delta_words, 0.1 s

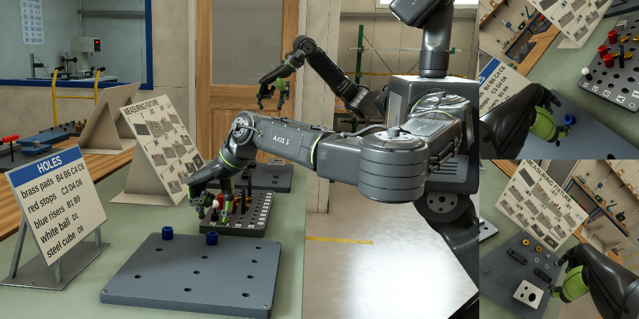R 106 176 1577, 0 100 0, -100 0 6, 28, tips 15 17 124, 15 76 125, 6 44 75, -10 40 66, -21 39 60. L -51 338 939, 0 100 0, 83 0 -56, 26, tips 15 -18 125, 15 -75 126, 6 -43 74, -10 -41 66, -22 -39 59. Base. Camera 399, 0 22 97, 100 -2 0

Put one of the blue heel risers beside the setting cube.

R right 0 open 1t499500500i500500500m500500500r500500499l500500500 L left 1 down 13 near 4 tipaway 0 open 1t500500500i500501499m500500500r500500500l500500500 B500500500
